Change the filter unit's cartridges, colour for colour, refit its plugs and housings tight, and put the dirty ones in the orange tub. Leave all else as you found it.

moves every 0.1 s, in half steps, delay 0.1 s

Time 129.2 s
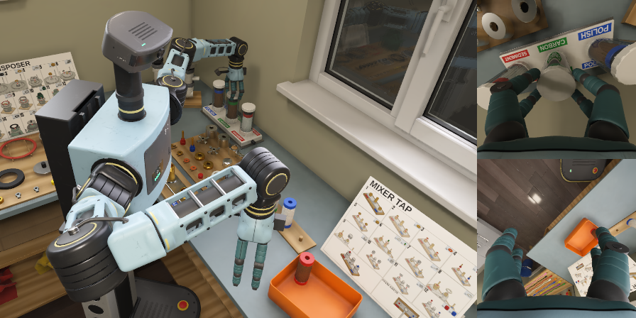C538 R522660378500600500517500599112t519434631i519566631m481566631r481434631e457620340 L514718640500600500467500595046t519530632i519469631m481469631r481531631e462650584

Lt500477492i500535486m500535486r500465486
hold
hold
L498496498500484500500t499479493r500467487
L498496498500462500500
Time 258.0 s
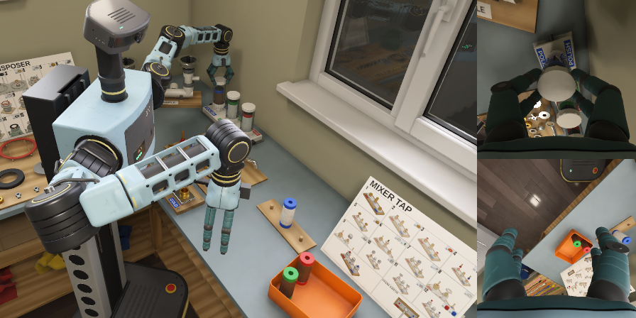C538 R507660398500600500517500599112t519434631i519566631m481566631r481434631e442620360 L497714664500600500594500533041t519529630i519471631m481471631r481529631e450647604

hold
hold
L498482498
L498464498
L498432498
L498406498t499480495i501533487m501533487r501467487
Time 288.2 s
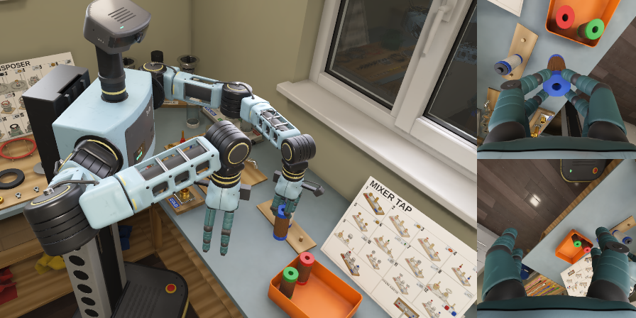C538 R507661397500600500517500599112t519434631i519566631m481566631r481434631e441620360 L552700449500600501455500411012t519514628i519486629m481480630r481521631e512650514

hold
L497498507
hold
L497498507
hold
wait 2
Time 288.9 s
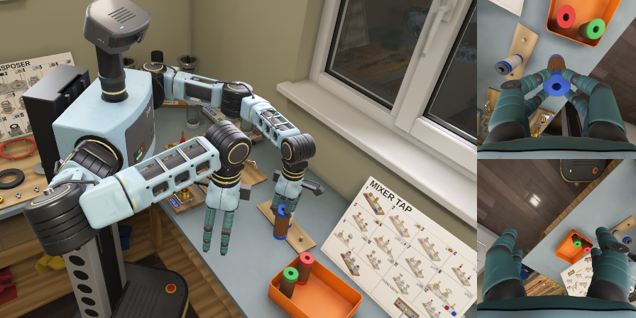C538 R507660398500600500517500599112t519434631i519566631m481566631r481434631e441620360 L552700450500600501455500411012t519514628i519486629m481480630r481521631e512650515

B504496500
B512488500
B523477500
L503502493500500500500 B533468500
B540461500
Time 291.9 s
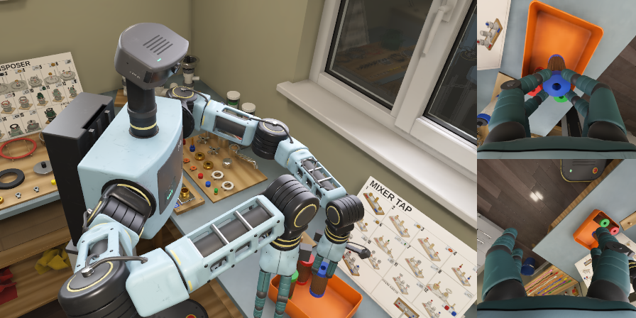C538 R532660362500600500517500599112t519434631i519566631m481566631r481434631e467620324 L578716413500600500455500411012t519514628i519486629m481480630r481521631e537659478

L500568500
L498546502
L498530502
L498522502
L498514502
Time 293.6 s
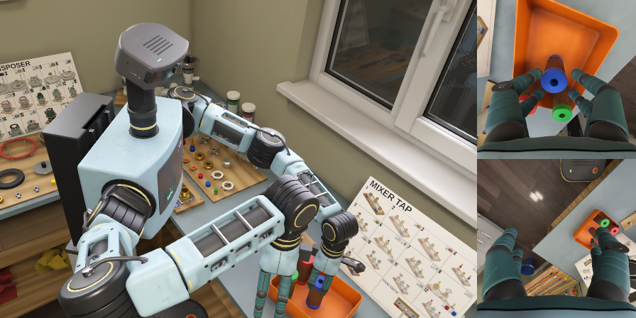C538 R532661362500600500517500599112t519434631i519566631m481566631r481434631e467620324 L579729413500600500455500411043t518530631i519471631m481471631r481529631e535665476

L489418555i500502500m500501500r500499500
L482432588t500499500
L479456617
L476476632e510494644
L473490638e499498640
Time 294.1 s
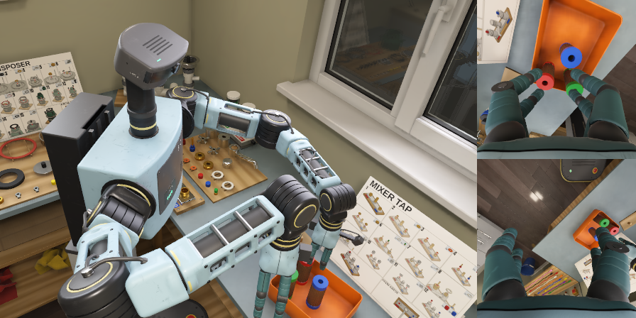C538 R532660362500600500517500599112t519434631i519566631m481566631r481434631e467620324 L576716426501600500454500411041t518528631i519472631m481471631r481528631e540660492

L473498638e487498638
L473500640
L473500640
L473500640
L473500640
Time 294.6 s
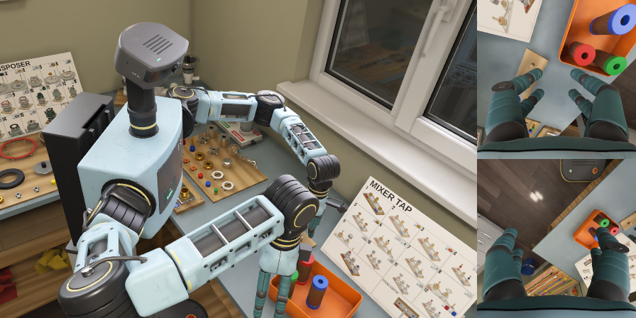C538 R532660362500600500517500599112t519434631i519566631m481566631r481434631e467620324 L572715453501600500455500411040t518528631i519472631m481472631r481528631e537659519

L473502640
L475502638
L476504632e433490595
L477510617e436490580
L482520586e452494555
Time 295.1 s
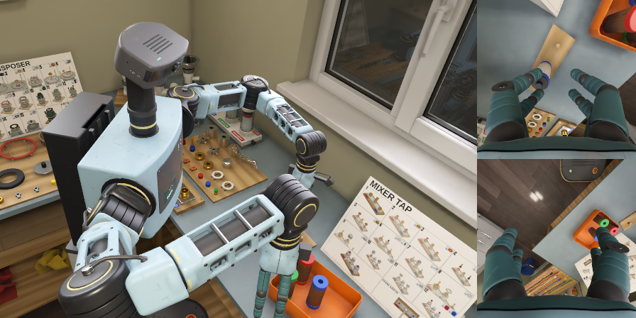C538 R532660362500600500517500599112t519434631i519566631m481566631r481434631e467620324 L567716477501600499455500411040t518528631i519472631m481472631r481528631e526659542

L489530553
L494524527
hold
hold
L496502501
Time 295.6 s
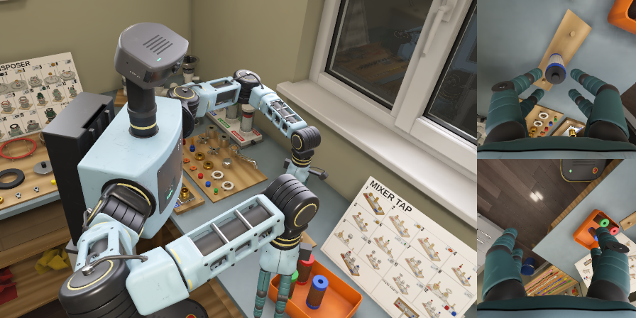C538 R532660362500600500517500599112t519434631i519566631m481566631r481434631e467620324 L565720488500600500455500411040t518528631i519472631m481472631r481528631e519658549

hold
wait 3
L500498498
hold
L500500498
L498500498
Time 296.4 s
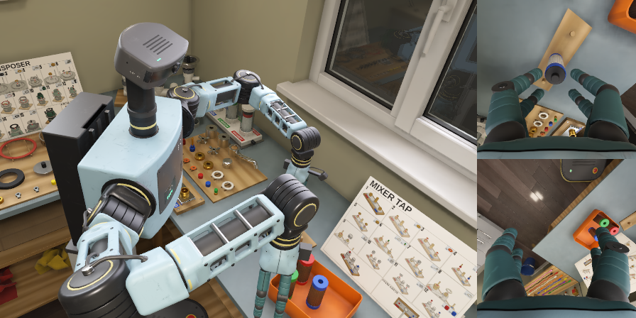C538 R532660362500600500517500599112t519434631i519566631m481566631r481434631e467620324 L565720488500600500455500411040t518528631i519472631m481472631r481528631e519659549

hold
hold
hold
L496510503
L497522505
L497532505
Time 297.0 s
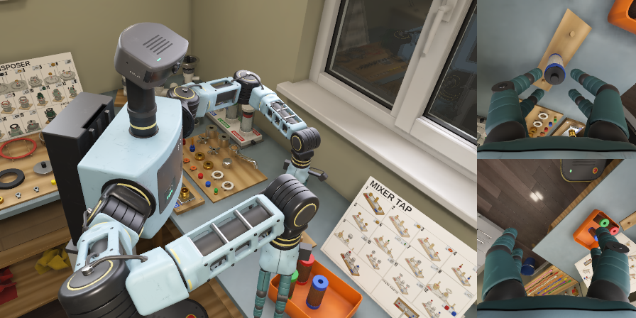C538 R532660362500600500517500599112t519434631i519566631m481566631r481434631e467620324 L565721488500600500455500411040t518528631i519472631m481472631r481528631e519659549

L497538505
L496538503
L496536501t500494500i500506500m500506500r500494500
L498534500t500488500i500512500m500512500r500488500
L498530500t500488500i500512500m500512500r500488500
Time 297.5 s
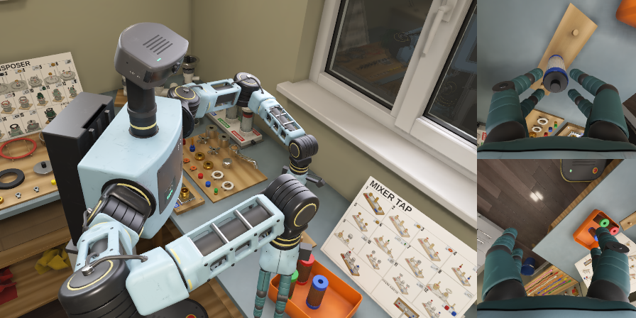C538 R532660362500600500517500599112t519434631i519566631m481566631r481434631e467620324 L565728489500600500455500411035t518525631i519474631m481474631r481526631e519661549

L498520500t500489500i500512500m500512500r500488500
L498512500t500496498i500507497m500508497r500492497
Lt500489494i500520491m500521490r500480491
Lt500481489i500531482m500533481r500470482
Li500531483r500469483
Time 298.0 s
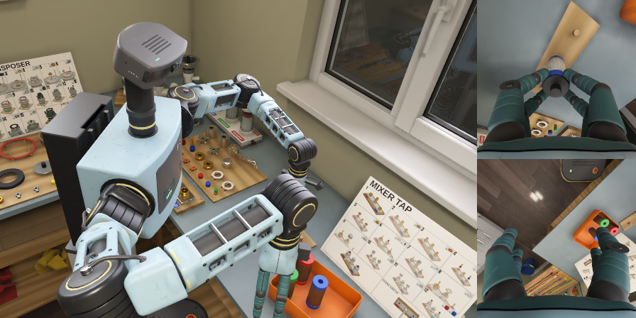C538 R532660362500600500517500599112t519434631i519566631m481566631r481434631e467620324 L565731489500600500455500411018t519516630i519483631m481481631r481517631e519662549

Lm500531483
L498502500t499483492i500529484m500530484r500471484
L498490500
L498474500
L499444504
L496416511t499488496i500522490m500523490r500478490
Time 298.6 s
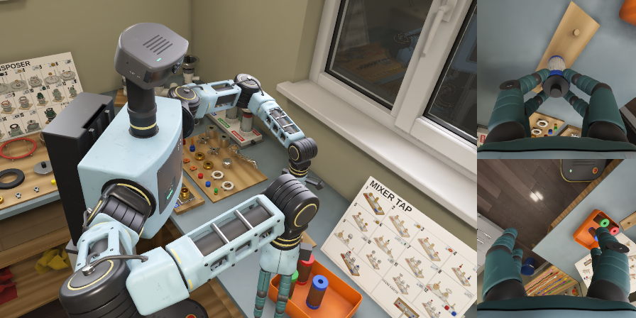C538 R532661362500600500517500599112t519434631i519566631m481566631r481434631e467620324 L565729489500600500455500411016t519516629i519483630m481482630r481517630e519662549

L488398537t499489496i500520491m500522490r500480491
L480396562t499487495i500523489m500525489r500476489
L475400589t499484493i500526487m500528486r500473486
L469404603t499482491i500529484m500531483r500470483
L468408611
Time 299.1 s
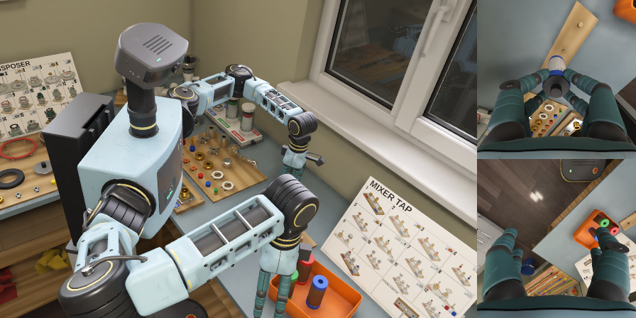C538 R532660362500600500517500599112t519434631i519566631m481566631r481434631e467620324 L563711498501600500455500411017t519516630i519483630m481482630r481517630e513656555

L466410611t500482492
L469414607
L470420598
L475434581
L482452562
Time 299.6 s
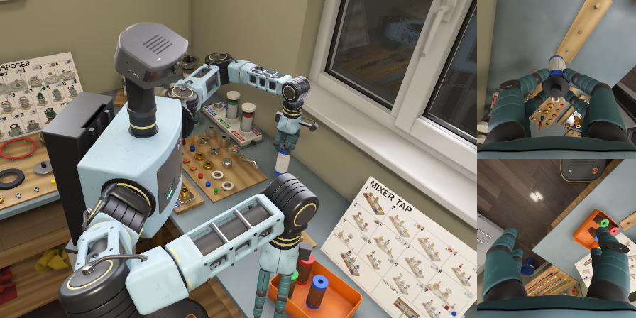C538 R532660362500600500517500599112t519434631i519566631m481566631r481434631e467620324 L557694519501600500455500411016t520516629i519483630m481482630r481517630e497651564

L488470537
hold
hold
hold
hold
B499501500
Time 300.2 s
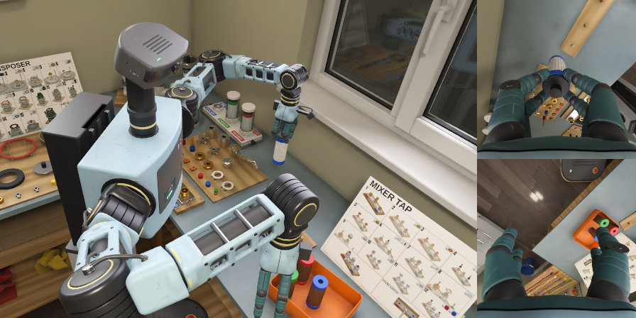C538 R532660362500600500517500599112t519434631i519566631m481566631r481434631e467620324 L555689525500600500455500411016t520516629i519483630m481482630r481517630e492650566

B494506500
B484515500
Lt499483493i501529484m501531483r501470484 B473525500
B464534500
B458539500
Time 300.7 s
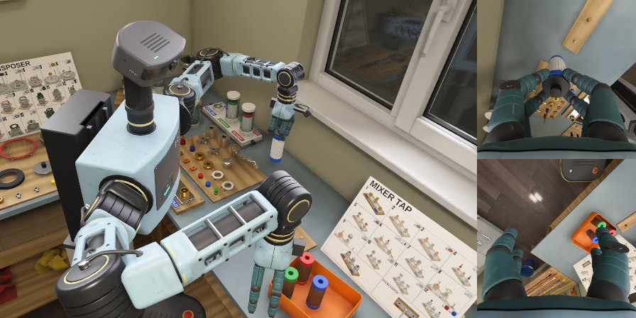C538 R528661367499600501517499599112t519434631i519566631m481566631r481434631e462620331 L551689530500600501455500411016t520516629i519483630m481482630r481517630e487650572

B456541500
B459539500
L503500495 B465533499
B474525499
Li501529484m501531483r501470484 B485514500
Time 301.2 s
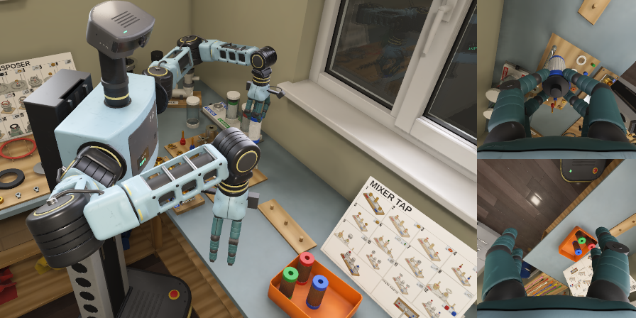C538 R509660393500600500517500599112t519434631i519566631m481566631r481434631e445620354 L532689556500600500455500411016t519516629i519483630m481482630r481517630e470650595

Li501529484m501531483r501470484
Li501529484m501531483r501470484
Li501529484m501531483r501470484
Li501529484m501531483r501470484
Li501529484m501531483r501470484
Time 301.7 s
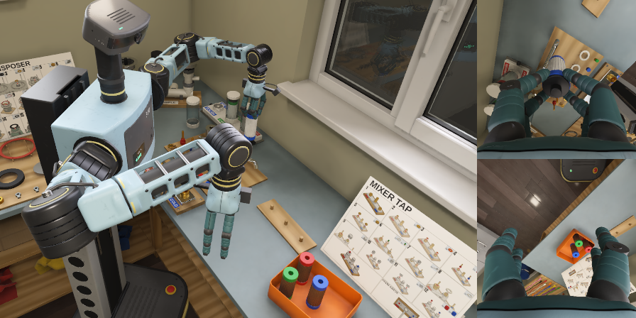C538 R507661395500600500517500599112t519434631i519566631m481566631r481434631e441620358 L530689558500600500454500411016t519516629i519483630m481482630r481517630e467650599

Li502529484m502531483r502470484
Li502529484m502531483r502470484
Lt498484493i502529484m502531483r502470484
Li502529484m502531483r502470484
Li502529484m502531483r502470484
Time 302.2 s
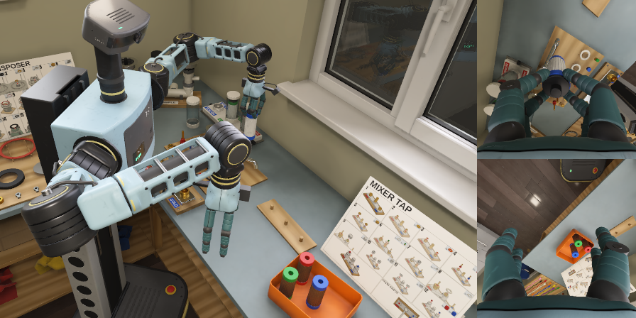C538 R506660396500600500517500599112t519434631i519566631m481566631r481434631e441620358 L530689559500600500455500411017t519516629i519483630m481482630r481517630e467650600

Li502529484m502531483r502470484
Li502529484m502531483r502470484
Li502529484m502531483r502470484
L498496500i502529484m502531483r502470484
L496486503i502529484m502531483r502470484
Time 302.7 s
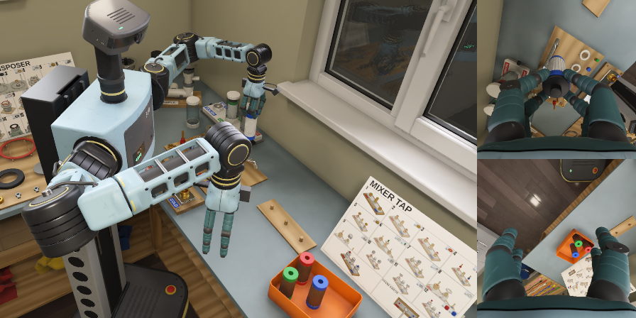C538 R506660396500600500517500599112t519434631i519566631m481566631r481434631e441620358 L530689559500600500455500411017t519516629i519483630m481482630r481517630e467650600

L495472509i502529484m502531483r502470484
L486464535i502529484m502531483r502470484
L475464567i502529484m502531483r502470484
L464472599i502529484m502531483r502470484
L456484621i502529484m502531483r502470484
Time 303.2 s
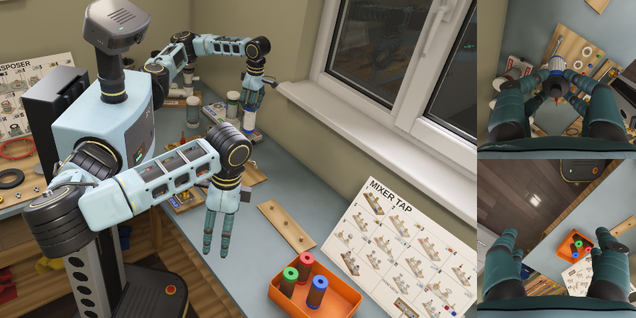C538 R507660396500600500517500599112t519434631i519566631m481566631r481434631e441620358 L528684565500600500454500411017t519516629i519483630m481482630r481517630e464649600

L451492632i502529484m502531483r502470484
L450498636i502529484m502531483r502470484
L450498636i502529484m502531483r502470484
L450498638i502529484m502531483r502470484e437502500
L450498638i502529484m502531483r502470484
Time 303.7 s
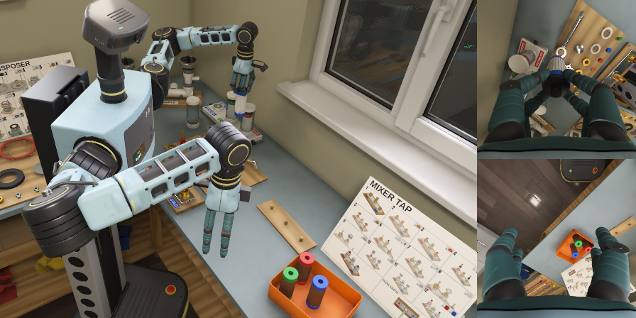C538 R507660396500600500517500599112t519434631i519566631m481566631r481434631e441620358 L519683591500600499454499411017t519516629i519483630m481482630r481517630e447648603

L450498638i502529484m502531483r502470484
L450498638i502529484m502531483r502470484
L450498638i502529484m502531483r502470484
L450498638i502529484m502531483r502470484
L450500638i502529484m502531483r502470484
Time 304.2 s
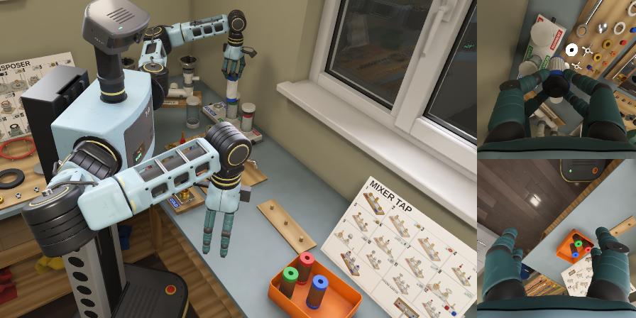C538 R507660396500600500517500599112t519434631i519566631m481566631r481434631e441620358 L510683619500600499454499411017t519516629i519483630m481482630r481517630e438648602

L450500638t499484494i502529484m502531483r502470484
L452504636i502529484m502531483r502470484
L452516634i502529484m502531483r502470484
L455532629i502529483m502531482r502470483
L459560617i502529483m502531482r502470483
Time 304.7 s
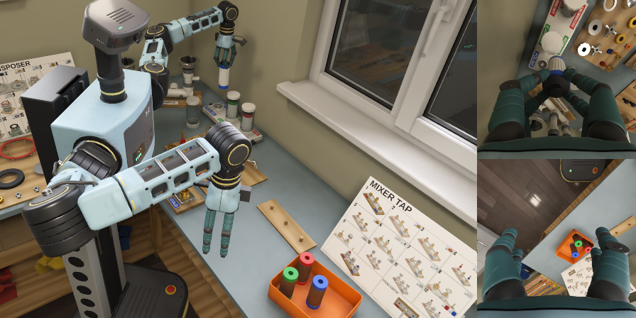C538 R507660396500600500517500599112t519434631i519566631m481566631r481434631e441620358 L501684646500600499454499411017t519516630i519484630m481482630r481517630e440647602

L464584599i502529484m502531483r502470483
L472602576t499483493i502528484m502531483r502470483
L480608552i502528484m502530483r502470483
L487594531i502528484m502531483r502470483
L492574514i502528484m502531483r502470483
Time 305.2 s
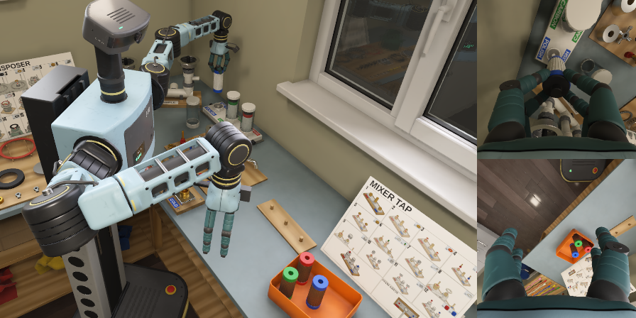C538 R507660396500600500517500599112t519434631i519566631m481566631r481434631e441620358 L495702663500600499454499411017t519516630i519484630m481482630r481517630e448648603

L495546505i502528484m502531483r502470483
Li502528484m502531483r502470483
Li502528484m502531483r502470483
Li502528484m502531483r502470483
Li502528484m502531483r502470483
